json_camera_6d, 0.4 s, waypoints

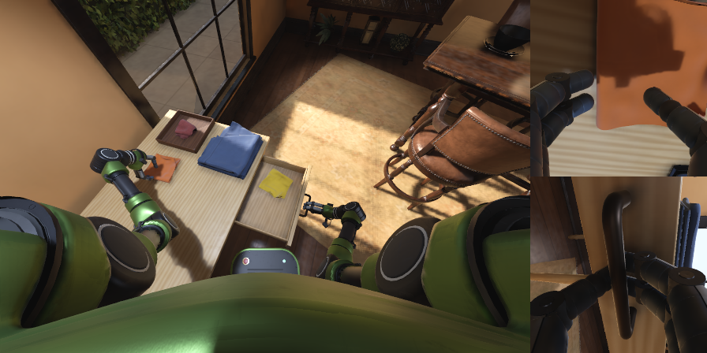R 214 159 935, -91 -17 38, -24 -53 -81, 0, tips 0 -4 142, 12 2 143, -12 2 143. L -562 -26 879, 1 41 91, 27 -88 39, 42, tips 0 30 145, 12 -29 146, -12 -29 147. Base. Head 0 62. Camera 1625, 0 -47 -88
{"right": {"position": [0.214, 0.159, 0.935], "rotation": [-0.342, 0.830, -0.441, -0.238, -0.530, -0.814], "gripper": 0.000, "thumb": [0.000, -0.004, 0.142], "index": [0.012, 0.002, 0.143], "middle": [-0.012, 0.002, 0.143]}, "left": {"position": [-0.562, -0.026, 0.879], "rotation": [-0.964, -0.236, 0.122, 0.265, -0.880, 0.394], "gripper": 0.042, "thumb": [0.000, 0.030, 0.145], "index": [0.012, -0.029, 0.146], "middle": [-0.012, -0.029, 0.147]}, "base": [0.000, 0.000, 0.000], "head": [-0.002, 1.082]}

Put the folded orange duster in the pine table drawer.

{"right": {"position": [0.215, 0.159, 0.933], "rotation": [-0.342, 0.830, -0.440, -0.239, -0.530, -0.814], "gripper": 0.000, "thumb": [0.000, 0.011, 0.134], "index": [0.012, -0.007, 0.138], "middle": [-0.012, -0.008, 0.138]}, "left": {"position": [-0.566, -0.006, 0.916], "rotation": [-0.964, -0.236, 0.122, 0.265, -0.880, 0.394], "gripper": 0.043, "thumb": [0.000, 0.030, 0.145], "index": [0.012, -0.029, 0.147], "middle": [-0.012, -0.028, 0.147]}, "base": [0.000, 0.000, 0.000], "head": [-0.001, 1.082]}
